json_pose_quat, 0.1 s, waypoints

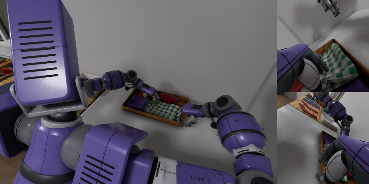R 447 -316 914, 5 16 -99, 26 95 17, 22, tips 15 28 124, 24 65 125, 6 66 125, -10 40 66. L 610 -101 834, 0 -29 -96, 0 96 -29, 24, tips 15 -26 125, 25 -63 128, 7 -65 127, -10 -41 62. Base. Camera -58 -320 1468, 71 34 -61, 41 -91 -3
{"right": {"position": [0.447, -0.316, 0.914], "rotation": [0.012, 0.134, 0.987, 0.084], "gripper": 0.022, "thumb": [0.015, 0.028, 0.124], "index": [0.024, 0.065, 0.125], "middle": [0.006, 0.066, 0.125], "ring": [-0.010, 0.040, 0.066]}, "left": {"position": [0.610, -0.101, 0.834], "rotation": [0.000, 0.001, 0.989, -0.146], "gripper": 0.024, "thumb": [0.015, -0.026, 0.125], "index": [0.025, -0.063, 0.128], "middle": [0.007, -0.065, 0.127], "ring": [-0.010, -0.041, 0.062]}, "base": [0.000, 0.000, 0.000]}

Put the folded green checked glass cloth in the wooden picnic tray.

{"right": {"position": [0.448, -0.317, 0.914], "index": [0.024, 0.066, 0.125], "middle": [0.007, 0.066, 0.125]}, "left": {"position": [0.610, -0.099, 0.834], "rotation": [0.000, 0.001, 0.990, -0.142], "gripper": 0.052, "thumb": [0.015, -0.011, 0.125], "index": [0.025, -0.081, 0.126], "middle": [0.006, -0.080, 0.126], "ring": [-0.010, -0.041, 0.065]}, "base": [-0.001, 0.000, 0.000]}
